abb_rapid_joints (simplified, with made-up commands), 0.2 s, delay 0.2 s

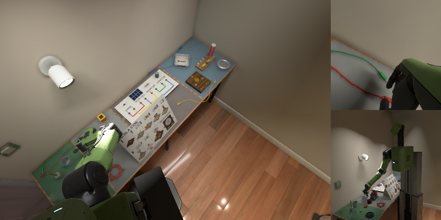R joints -23 41 69 -60 99, 168 -589 43, -19 -5 -98, -1 -100 5, 13, tips 17 27 106, 18 67 108, 6 43 74, -10 41 66. Torso joints 874. Base. Camera -132 -45 1238, -19 -39 -90, -91 42 1
MoveAbsJ [-23.2,40.5,69.1,-60.4,98.8], v10, fine, tool0;
g_MoveTo 12.8;
Set_thumb [17.0,27.2,106.4];
Set_index [17.6,66.7,108.0];
Set_middle [6.1,43.4,74.3];
Set_ring [-10.1,40.5,66.0];
Set_torso [874.0];
Set_base [0.0,0.0,0.0];

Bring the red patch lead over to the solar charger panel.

MoveAbsJ [-20.5,39.5,64.9,-58.7,97.3], v100, fine, tool0;
g_MoveTo 13.0;
Set_thumb [17.3,26.6,106.3];
Set_index [17.4,66.2,107.5];
Set_middle [6.5,43.4,74.2];
Set_ring [-10.1,40.1,66.0];
Set_base [-0.1,0.0,0.0];
